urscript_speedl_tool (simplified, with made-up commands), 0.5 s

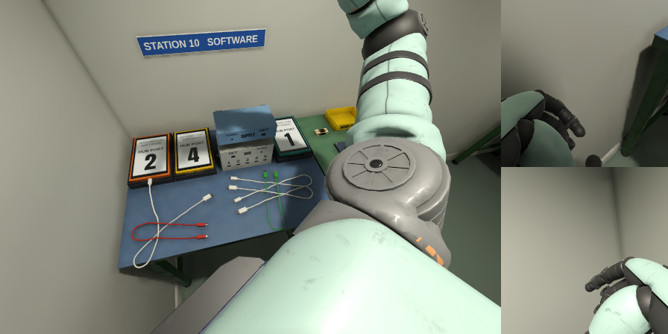R -156 55 351, -60 54 -59, -72 -5 69, 54, tips 13 -6 104, 13 84 105, 5 37 62. L -237 650 -79, 29 80 53, 95 -31 -4, 14, tips 14 -21 90, 14 -58 91, 5 -37 62. Base. Head -44 51. Camera 658, 2 80 60, 100 -3 0

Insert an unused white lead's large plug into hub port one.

right: speedl(in_tool([0.001, -0.001, -0.002, 0.00, 0.00, 0.00]), a=5)
right: rq_move(191)
right: set_thumb([0.001, 0.037, -0.025])
right: set_index([0.002, -0.041, -0.023])
right: set_middle([0.000, 0.000, 0.000])
left: speedl(in_tool([0.000, 0.000, 0.000, 0.00, 0.00, 0.00]), a=5)
left: rq_move(211)
left: set_thumb([0.000, 0.000, 0.000])
left: set_index([0.000, 0.000, 0.000])
left: set_middle([0.000, 0.000, 0.000])
set_base([0.000, 0.000, 0.000])
set_head([0.00, 0.00])
